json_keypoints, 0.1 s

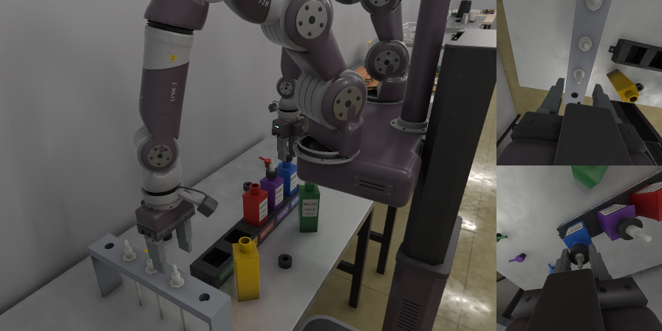R 304 -110 184, 0 1 -100, 28 96 1, 37. L 242 460 228, 0 0 -100, 0 -100 0, 56. Base. Camera -178 809 688, 50 -73 -46, -83 -55 -3
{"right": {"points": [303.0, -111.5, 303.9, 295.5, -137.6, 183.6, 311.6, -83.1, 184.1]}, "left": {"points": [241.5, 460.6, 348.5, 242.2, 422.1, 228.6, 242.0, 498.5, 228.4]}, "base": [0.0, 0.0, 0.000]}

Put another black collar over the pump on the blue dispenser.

{"right": {"points": [302.5, -111.4, 296.5, 300.0, -120.5, 176.4, 306.0, -100.1, 176.6]}, "left": {"points": [241.0, 460.8, 348.7, 241.7, 422.3, 228.8, 241.6, 498.7, 228.6]}, "base": [-0.2, -0.1, 0.000]}
